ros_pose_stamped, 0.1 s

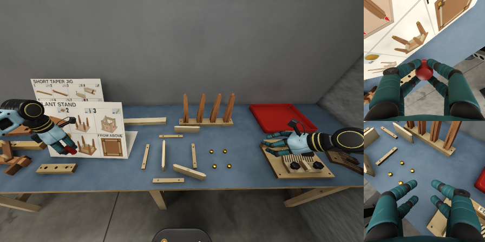R 437 -373 175, 49 41 -77, 64 -77 1, 26, tips 19 -21 131, 19 21 131, -19 21 131, -19 -21 131. L 439 504 141, 0 -1 -100, -64 -77 1, 9, tips 19 12 131, 19 -13 131, -19 -14 131, -19 13 130. Base. Head 0 45. Camera 133 0 618, 71 0 -71, 0 -100 0
right_pose: {position: {x: 0.4375, y: -0.3727, z: 0.1754}, orientation: {x: -0.883, y: -0.323, z: -0.321, w: 0.114}}
right_gripper: {position: 0.0260}
right_thumb: {thumb_x: 0.0188, thumb_y: -0.0212, thumb_z: 0.1311}
right_index: {index_x: 0.0186, index_y: 0.0210, index_z: 0.1312}
right_middle: {middle_x: -0.0186, middle_y: 0.0209, middle_z: 0.1313}
right_ring: {ring_x: -0.0186, ring_y: -0.0207, ring_z: 0.1312}
left_pose: {position: {x: 0.4394, y: 0.5036, z: 0.1410}, orientation: {x: 0.940, y: -0.341, z: 0.000, w: 0.003}}
left_gripper: {position: 0.0089}
left_thumb: {thumb_x: 0.0192, thumb_y: 0.0117, thumb_z: 0.1306}
left_index: {index_x: 0.0186, index_y: -0.0133, index_z: 0.1305}
left_middle: {middle_x: -0.0186, middle_y: -0.0137, middle_z: 0.1306}
left_ring: {ring_x: -0.0186, ring_y: 0.0132, ring_z: 0.1304}
base: {forward: 0.0000, left: 0.0000, turn_left: 0.000}
head: {pan: -0.001, tilt: 0.787}

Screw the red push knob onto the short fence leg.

right_pose: {position: {x: 0.4376, y: -0.3728, z: 0.1753}, orientation: {x: -0.883, y: -0.323, z: -0.321, w: 0.114}}
right_gripper: {position: 0.0263}
right_thumb: {thumb_x: 0.0188, thumb_y: -0.0214, thumb_z: 0.1312}
right_index: {index_x: 0.0186, index_y: 0.0213, index_z: 0.1312}
right_middle: {middle_x: -0.0186, middle_y: 0.0212, middle_z: 0.1314}
right_ring: {ring_x: -0.0186, ring_y: -0.0210, ring_z: 0.1313}
left_pose: {position: {x: 0.4372, y: 0.5175, z: 0.1371}, orientation: {x: 0.940, y: -0.340, z: -0.002, w: -0.001}}
left_gripper: {position: 0.0000}
left_thumb: {thumb_x: 0.0184, thumb_y: 0.0040, thumb_z: 0.1275}
left_index: {index_x: 0.0196, index_y: -0.0013, index_z: 0.1255}
left_middle: {middle_x: -0.0176, middle_y: -0.0006, middle_z: 0.1255}
left_ring: {ring_x: -0.0176, ring_y: 0.0005, ring_z: 0.1248}
head: {pan: -0.004, tilt: 0.785}
